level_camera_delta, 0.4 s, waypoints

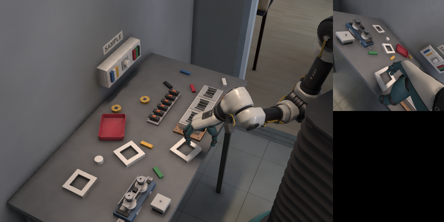R 120 955 868, 0 100 0, -98 0 19, 68, tips 15 5 125, 24 88 125, 7 88 126, -10 40 66, -22 39 60. Base. Camera 1042, 0 68 73, 100 0 0

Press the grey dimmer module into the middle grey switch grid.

R418498376500521501499t500500500i500500500m500500500r500500499l500500500 B500500500
